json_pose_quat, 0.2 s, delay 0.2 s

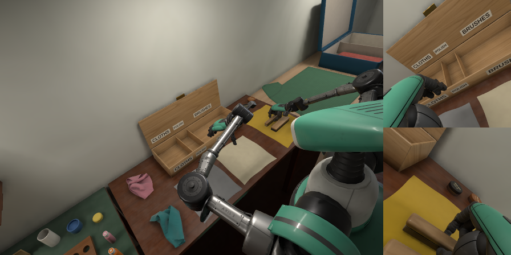R 476 -563 826, 20 -2 -98, 97 -12 20, 8, tips 15 31 124, 15 63 125, 6 44 63, -10 43 56, -22 42 51. L 491 -74 1039, 0 0 -100, -100 0 0, 96, tips 15 12 123, 21 -106 124, 4 -106 125, -13 -107 122, -28 -104 102. Base. Camera 72 438 1692, 60 -47 -65, -71 -69 -15
{"right": {"position": [0.476, -0.563, 0.826], "rotation": [0.074, 0.747, 0.657, 0.067], "gripper": 0.008, "thumb": [0.015, 0.031, 0.124], "index": [0.015, 0.063, 0.125], "middle": [0.006, 0.044, 0.063], "ring": [-0.010, 0.043, 0.056], "little": [-0.022, 0.042, 0.051]}, "left": {"position": [0.491, -0.074, 1.039], "rotation": [0.000, -0.708, 0.707, 0.001], "gripper": 0.096, "thumb": [0.015, 0.012, 0.123], "index": [0.021, -0.106, 0.124], "middle": [0.004, -0.106, 0.125], "ring": [-0.013, -0.107, 0.122], "little": [-0.028, -0.104, 0.102]}, "base": [0.000, 0.000, 0.000]}

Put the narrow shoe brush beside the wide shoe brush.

{"right": {"position": [0.477, -0.563, 0.825], "rotation": [0.075, 0.747, 0.658, 0.067], "gripper": 0.000, "thumb": [0.017, 0.041, 0.121], "index": [0.017, 0.053, 0.122], "ring": [-0.010, 0.044, 0.055], "little": [-0.021, 0.041, 0.052]}, "left": {"position": [0.491, -0.074, 1.038]}}
